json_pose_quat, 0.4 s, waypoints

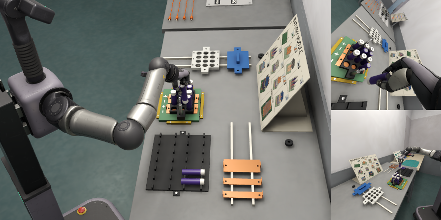R 505 -210 189, 10 -9 -99, 94 35 7, 9, tips 12 24 104, 13 54 105, 5 38 53, -9 36 47. Base. Camera -195 -1310 1263, 36 65 -67, 82 -56 -9
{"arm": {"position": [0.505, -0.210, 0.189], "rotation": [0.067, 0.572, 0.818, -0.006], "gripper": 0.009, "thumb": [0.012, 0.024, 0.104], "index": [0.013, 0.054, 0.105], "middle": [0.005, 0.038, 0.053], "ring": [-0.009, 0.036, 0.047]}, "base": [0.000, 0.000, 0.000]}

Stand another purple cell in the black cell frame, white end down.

{"arm": {"position": [0.534, -0.143, 0.177], "rotation": [0.005, 0.639, 0.768, 0.022], "gripper": 0.000, "thumb": [0.013, 0.034, 0.102], "index": [0.014, 0.044, 0.103]}}
